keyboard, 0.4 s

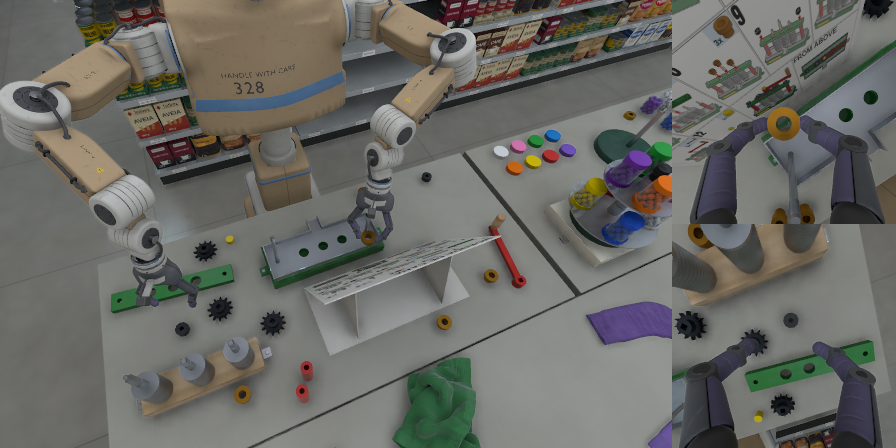R -348 797 292, -1 98 -20, -100 0 1, 68, tips 0 -43 146, 0 42 147. L 113 805 484, -6 94 -35, -98 1 20, 32, tips 0 24 145, 0 -24 146. Base. Camera 944, 3 84 54, 100 -3 0

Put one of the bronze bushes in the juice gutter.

L> a92 f25 s9 k8 e9 j3 x15
